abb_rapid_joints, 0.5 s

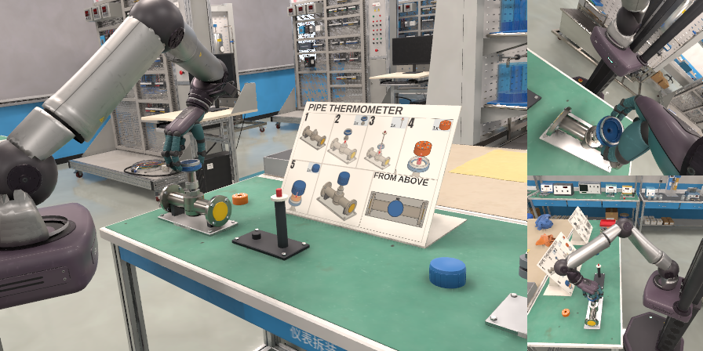R joints -14 51 46 71 -14 103 -144, 391 300 956, 0 0 -100, -92 -40 0, 55, tips 15 11 125, 24 81 125, 6 81 126, -10 40 66, -21 39 59. Torso joints 632. Base. Camera 190 -858 1214, 31 92 -26, 94 -34 -8
MoveAbsJ [-14.3,50.5,46.4,71.4,-14.2,102.5,-144.3], vmax, fine, tool0;
g_MoveTo 55.0;
Set_thumb [15.1,10.8,124.7];
Set_index [24.0,80.6,125.3];
Set_middle [6.1,80.9,125.5];
Set_ring [-9.7,40.1,65.9];
Set_little [-21.0,39.4,59.2];
Set_torso [632.1];
Set_base [0.0,0.0,0.0];

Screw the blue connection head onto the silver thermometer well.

MoveAbsJ [-7.1,46.0,43.8,78.3,-0.1,87.4,-123.6], vmax, fine, tool0;
g_MoveTo 36.8;
Set_thumb [16.5,31.1,122.5];
Set_index [22.6,70.5,124.4];
Set_middle [6.1,72.7,123.8];
Set_ring [-9.6,40.1,60.9];
Set_little [-21.0,39.4,56.2];
Set_base [-0.1,0.1,0.0];
